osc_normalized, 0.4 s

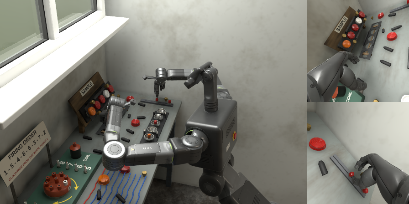R 553 -435 79, 0 0 -100, 51 -86 0, 29, tips 15 25 124, 24 69 126, 6 69 126, -10 40 66, -21 39 60. L 540 121 154, 0 0 -100, -87 50 0, 74, tips 15 -2 124, 24 -91 125, 6 -91 125, -10 -40 66, -21 -39 60. Base. Camera -294 1261 1132, 39 -77 -51, -88 -47 2

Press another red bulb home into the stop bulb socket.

[0.009, -0.018, -0.061, 0.004, 0.000, -0.060, 0.41, 0.000, 0.000, 0.000, 0.000, 0.000, 0.000, 0.000, 0.000, 0.000, 0.000, 0.000, 0.000, 0.000, 0.000, 0.000, -0.002, 0.000, 0.001, 0.000, 0.000, 0.000, -0.55, 0.000, 0.000, 0.000, 0.000, 0.000, 0.000, 0.000, 0.000, 0.000, 0.000, 0.000, 0.000, 0.000, 0.000, 0.000, 0.000, 0.000, 0.000]
